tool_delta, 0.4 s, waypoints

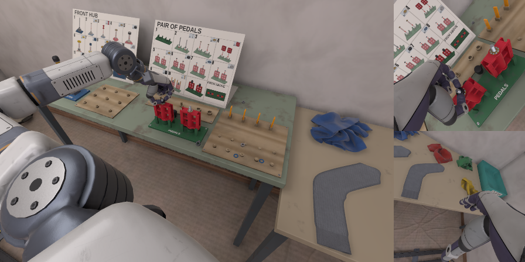R 574 281 -151, 0 100 0, 74 0 68, 96, tips 15 -12 123, 21 106 124, 4 106 125, -13 107 122, -28 104 102. L -125 431 565, 0 100 0, -71 0 -71, 4, tips 18 -33 106, 19 -60 108, 7 -44 68, -10 -41 61, -21 -40 55. Base. Head 47 46. Camera 536, 0 72 70, 100 0 0

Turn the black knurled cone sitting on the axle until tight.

R501501500500500500500t500500500 L501498503500499586496t502477485i504523483m500500495r500499496l500499497 B500500500
